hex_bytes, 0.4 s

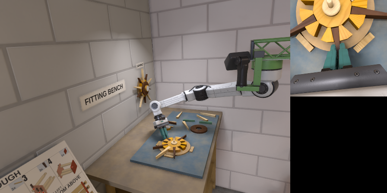R 82 634 1131, 22 89 -41, -88 0 -47, 9. Base. Camera 679, -3 28 96, 100 9 0

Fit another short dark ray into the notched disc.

7FD8028097F67F97FAA53800800800
